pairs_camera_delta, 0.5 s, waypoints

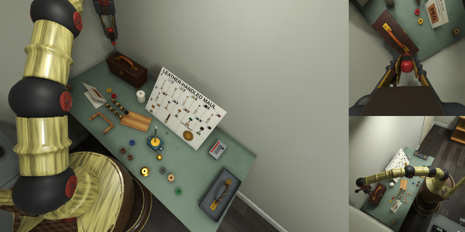R -360 -470 895, -12 49 87, -94 21 -25, 31. Base. Camera 886, 12 -49 -87

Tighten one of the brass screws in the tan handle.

position x=+3 y=-5 z=-7 rotation rx=+5.7 ry=-23.8 rz=-42.2 grip=-9
